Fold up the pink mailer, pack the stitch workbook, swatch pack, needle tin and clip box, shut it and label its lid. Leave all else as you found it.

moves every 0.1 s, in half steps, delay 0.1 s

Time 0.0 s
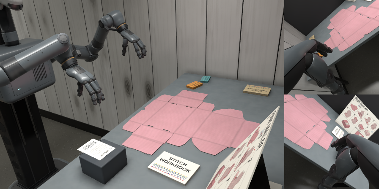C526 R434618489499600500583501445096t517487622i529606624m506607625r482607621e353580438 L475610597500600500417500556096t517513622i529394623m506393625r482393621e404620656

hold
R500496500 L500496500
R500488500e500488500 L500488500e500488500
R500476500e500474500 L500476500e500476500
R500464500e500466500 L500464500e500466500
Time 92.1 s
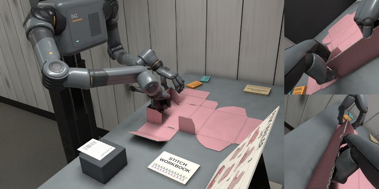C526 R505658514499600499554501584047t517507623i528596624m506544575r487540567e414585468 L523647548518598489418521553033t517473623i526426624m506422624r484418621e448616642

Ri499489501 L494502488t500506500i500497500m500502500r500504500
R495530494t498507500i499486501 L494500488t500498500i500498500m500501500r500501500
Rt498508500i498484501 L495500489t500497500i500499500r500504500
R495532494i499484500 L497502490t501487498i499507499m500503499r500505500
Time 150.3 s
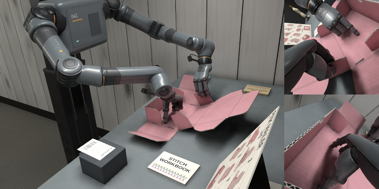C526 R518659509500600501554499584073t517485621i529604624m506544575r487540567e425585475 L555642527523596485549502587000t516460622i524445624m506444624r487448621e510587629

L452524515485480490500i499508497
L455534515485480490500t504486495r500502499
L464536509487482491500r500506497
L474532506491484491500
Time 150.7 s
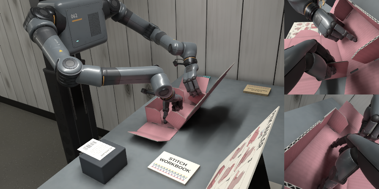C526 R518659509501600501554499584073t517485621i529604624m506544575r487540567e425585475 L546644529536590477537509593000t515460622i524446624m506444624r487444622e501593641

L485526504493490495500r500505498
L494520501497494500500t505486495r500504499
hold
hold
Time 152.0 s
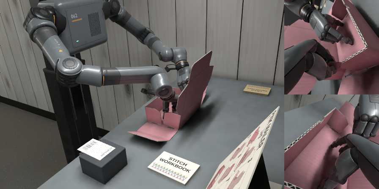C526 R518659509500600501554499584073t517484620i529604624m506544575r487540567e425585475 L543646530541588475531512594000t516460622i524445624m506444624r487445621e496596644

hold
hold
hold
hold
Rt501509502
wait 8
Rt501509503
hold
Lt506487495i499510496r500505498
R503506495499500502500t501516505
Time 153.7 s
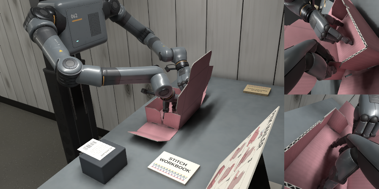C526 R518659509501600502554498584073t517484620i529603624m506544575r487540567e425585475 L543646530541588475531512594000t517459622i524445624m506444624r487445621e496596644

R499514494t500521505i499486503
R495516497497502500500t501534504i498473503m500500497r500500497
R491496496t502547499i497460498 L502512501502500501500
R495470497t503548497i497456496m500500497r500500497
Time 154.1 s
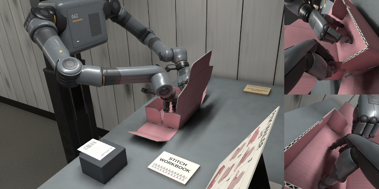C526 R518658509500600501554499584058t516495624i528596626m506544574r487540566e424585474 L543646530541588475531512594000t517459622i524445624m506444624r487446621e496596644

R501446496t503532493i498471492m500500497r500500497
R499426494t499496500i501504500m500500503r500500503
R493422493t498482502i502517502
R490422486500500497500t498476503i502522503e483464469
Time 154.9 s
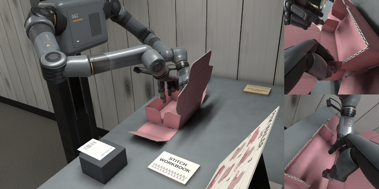C526 R513630502506600498558498581038t517509624i527585625m506544575r487540567e411574461 L543646530541588475531512594000t518459622i524445624m506444624r487446621e496596644

R465472459492518477500
R469478464492516480500
R477484474493512485500
R487490484497508490500
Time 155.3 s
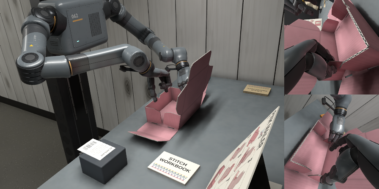C526 R507624494520598490567494574049t517502624i528590625m506544575r487540567e398573457 L543646530541588475531512594000t518459622i524445624m506444624r487446621e496596644

R496498492
hold
hold
hold
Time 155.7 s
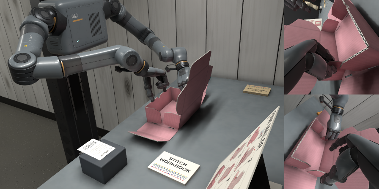C526 R505623492523596488569492572049t517502624i528590625m506544575r487540567e393572456 L543646530541588475531512594000t518459622i524445624m506444624r487446621e496596644

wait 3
R503502500
hold
hold
Lt504488496r500503499
Ri500501500m500500501
Rt500496500i500505500m500501513r500499506
Rt500491499i501510500m500513534r500503528
Rt500488498i501512499m500543546r498532551
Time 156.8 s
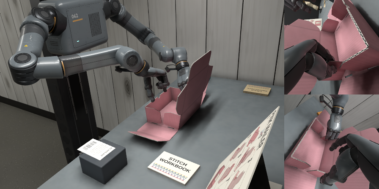C526 R505623492523597488569492572052t517500624i528594625m506544582r487539570e394572456 L543646530541588475531512594000t518459622i524445624m506444624r487446621e496596644

Rt500489498i501509498m500554535r496559547
Ri501506499m500546516r495558526
Rm500528502r497539504
Rm500513500r498517498
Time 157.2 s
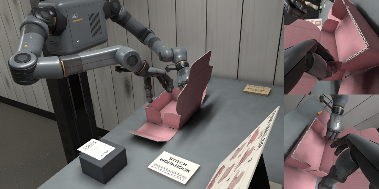C526 R505623492523597488569492572096t517487622i529606623m506598625r483595623e394572456 L543646530541588475531512594000t518459622i524445624m506444624r487446621e496596644

Rt500501500i500499500
R503502500498500499500
R503504500t500503501i500498501m500497500r500499500
R503504500m500497500r500498500
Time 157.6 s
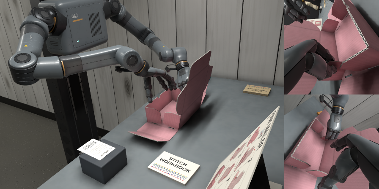C526 R505623492524596488569492572096t517488622i529602625m506607625r482606621e394573456 L543646530541588475531512594000t518459622i524445624m506444624r487446621e496596644

R505506496498502499500t500504502m500500499r500499500
R505506496497502498500i500498500m500497500r500496500
R505508496498502496500t500507502i500498501m500499500r501494500 Lt503488495i499511495m500501500
R505508496498502496500t500502500i500498500m500497500r500498500
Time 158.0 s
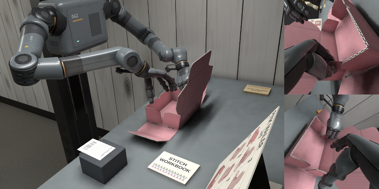C526 R506624491525596486570492571094t517492623i529601625m506604624r482603621e393574457 L543646530541588475531512594000t518459622i524445624m506444624r487446621e496596644

R505508496497502498500m500499500r500496500
R506508495497500498500t500503500i500496500m500498500r500496500
R507508497498500496500t500501500i500499500m500497500r500498500
R507506497498502496500t500505500i500496500m500495500r500495500
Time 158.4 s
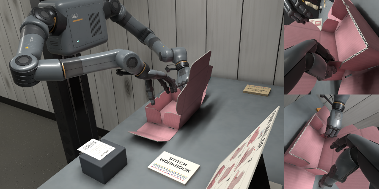C526 R507626490527595484570492571088t517495624i528598625m506601625r483597621e393575457 L543646530541588475531512594000t517459622i524445624m506444624r487446621e496596644

R505506496498502496500i500496500m500495500
R505508496497502498500t500504500m500495500r500495500
R505508496497502498500t500504500i500497500m500495500r500496500
R507506497498502496500t500504500i500497500m500495500r500495500
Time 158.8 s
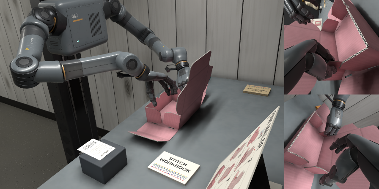C526 R508627490529594482571492570078t517500624i528594625m506595624r483593621e393576458 L543646530541588475531512594000t517459622i524445624m506444624r487446621e496596644

R505506496498502496500t500504500i500496500m500495500r500495500
R506508495497502498500t500504500m500495500r500495500
R506508495497500498500t500504500i500496500m500495500r500496500
R505508496498500496500t500504500i500497500m500495500r500495500
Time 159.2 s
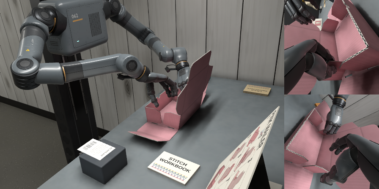C526 R509628489531593480572491569069t517504624i528590625m506590624r484587621e393578459 L543646530541588475531512594000t517459622i524445624m506444624r487446621e496596644

R505508496498502496500t500504500i500496500m500495500
R507508497498502496500t500504500i500497500m500495500r500495500
R507506497497502498500t500504500i500496500m500495500
R505508496497502498500t500504500i499492500m500495500r500495500
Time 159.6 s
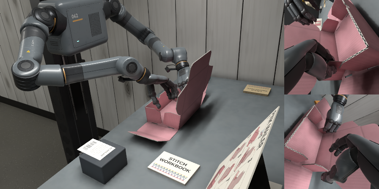C526 R510630488534591477572490569059t517509624i527586625m506583625r484582621e393580460 L543646530541588475531512594000t517459622i524445624m506444624r487446621e496596644

R505508496498502496500t500504500i500496500m500495500
R506514495498502496500t500504500i500496500m500495500r500496500
R509524494t500504500i500495500
R507522497498500499500t500504500
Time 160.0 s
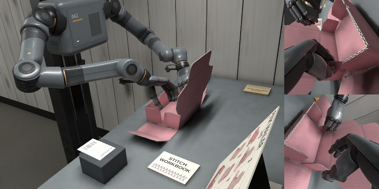C526 R511632487535590475573490568048t517514624i527580625m506577625r485577621e393582461 L543646530541588475531512594000t517459622i524445624m506444624r487446621e496596644

R503512500t500501500i500499500
Rt500507499i500497499m500497500
Rt500502500i500498500m500499500
Ri500499500
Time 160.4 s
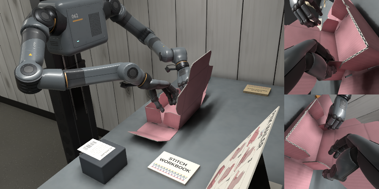C526 R512635487536590475573490568040t517518623i526575625m506575625r485576621e393583461 L543646530541588475531512594000t517459622i524444624m506444624r487446621e496596644

R504516498i500501500m500501500
R508540496
R508552496
R508548496t500501500i500499500r500499500
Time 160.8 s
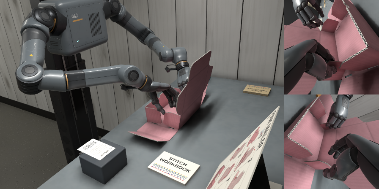C526 R513640486536590475573490568041t517518624i526576625m506575625r485576621e394585463 L543646530541588475531512594000t517459622i524444624m506444624r487446621e496596644

R507534497t500502500m500499500r500497500
R506518499t500508499i500496500m500498500r501494500
R504508501t500505500i500495500m500495500
Ri500498500m500499500r500495500
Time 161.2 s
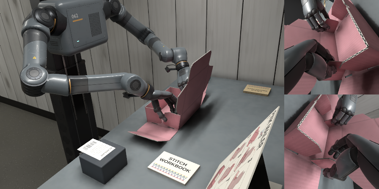C526 R514646486536590475573490568035t517522623i526573625m506574625r485572621e395587465 L543646530541588475531512594000t517459622i524444624m506444624r487446621e496596644

Rt500506499i500496499m500497499r500497500
R503500502t500503500i500496500m500496500r500497500
Rt500504500r500496500
R504500501i500497501m500496501
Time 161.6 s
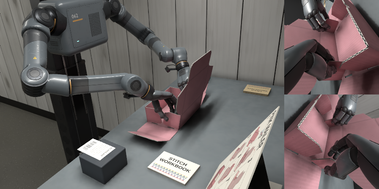C526 R514646486536590475573490568026t517527623i526569624m506571624r486568621e395588465 L543646530541588475531512594000t517459622i524444624m506444624r487446621e496596644

R504502501t500503500i500496500m500495500r500495500
R503502502t499503500i500495500m500495500
Rt499504500i499494500m500494500r500495500
R502500501t500504500i500495500m500495500
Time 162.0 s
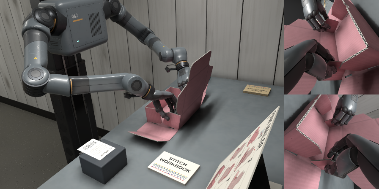C526 R514647486536590475573490568017t517530623i525564625m506564625r486563621e396588465 L543646530541588475531512594000t517459622i524444624m506444624r487446621e496596644

R503500502t500504500i499495500m500495500r500495500
Rt500504500i500496500m500495500
Rt500501500i500499500m500499500
Rt501506498i500496498m500498499r500495500
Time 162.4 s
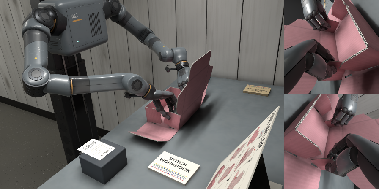C526 R515646487536590475573490568007t517534624i524558625m506558625r486558621e396588465 L543646530541588475531512594000t517459622i524444624m506444624r487446621e496596644

R503500500t501512496i499493497m500497498r500498499
Rt502516494i499491497m500496498r500496499
R503502500r500495498
Rm500497499r500496498 Lt503489496i499512495m500502499
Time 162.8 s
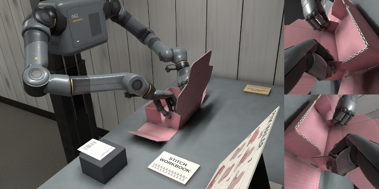C526 R515646487536590475573490568000t517539622i524553623m506556624r486558622e397588465 L543646530541588475531512594000t517459622i524445624m506444624r487446621e496596644

Rt501511496r500496498
Ri500494498m500497499
Rr500497499
Rt501512496
Rm500497499
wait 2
R500502500t502512496i499493498m500496499
hold
R500504503500502497500
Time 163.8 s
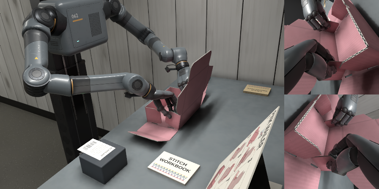C526 R515646487536590475573490568000t517539622i524553624m506556624r486558621e396588465 L543646530541588475531512594000t517459622i524445624m506444624r487446621e496596644

R501506506500504497500 L503510502t503490497i499511496m500501500
R500506507500504497500t502514495i499492497m500496498 Lt503492498i499510496
R500508507500504497500 L505508503t502495499i499507498m500501500r500502499
R500508507500504497500 L507508505t500498499i500502499m500500499r500501500
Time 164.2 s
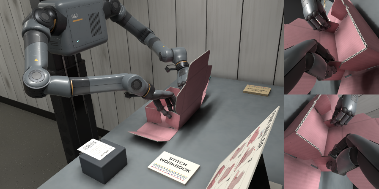C526 R515647488537589473574489567000t517539622i524553624m506555624r487557621e395591467 L542647530541588475531512594000t517459622i524445624m506444624r487446621e496596644

R500508507498504499500 L508506506t500499500i500500499r500499500
R500508507498502499500 Lt500500499i500499500m500499500
L507504505
L507502505t500500499m500499500
